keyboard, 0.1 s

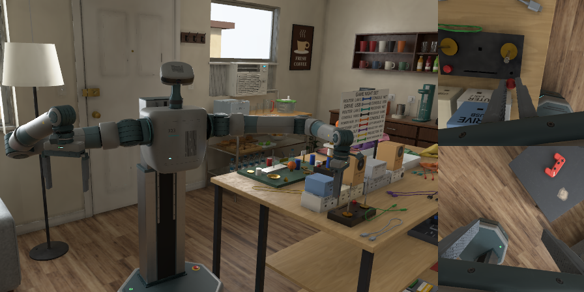R -534 478 1245, 0 100 0, -99 0 11, 128. L 545 591 1541, 0 100 1, -60 0 -80, 18. Base. Camera 712, 1 24 97, 100 -3 0

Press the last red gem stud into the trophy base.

L> f4 x10
